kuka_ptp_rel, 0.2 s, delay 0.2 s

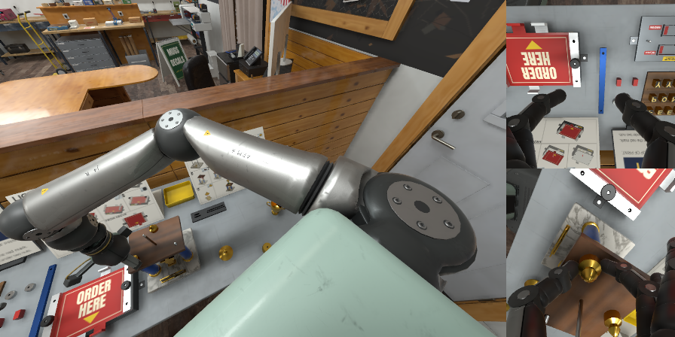R joints 93 -15 -106 72 -74 8 155, 458 158 195, -1 0 -100, 91 40 -1, 21, tips 0 -22 145, 23 87 141, 0 17 146, -23 79 145. L joints 116 64 -128 87 -77 12 1, 514 499 261, 0 0 -100, 33 94 0, 55, tips 0 37 144, 23 -102 129, 0 -36 147, -23 -103 129. Torso joints 905. Base. Camera 117 -47 780, 51 -42 -75, -63 -77 0

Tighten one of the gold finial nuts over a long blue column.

R: PTP_REL {A1 0.02, A2 -0.07, A3 0.08, A4 -0.17, A5 -0.04, A6 -0.03, A7 0.26}
R: GRIP(6.6)
L: PTP_REL {A1 0.03, A2 -0.04, A3 -0.01, A4 -0.08, A5 -0.03, A6 0.05, A7 -0.05}
L: GRIP(55.7)
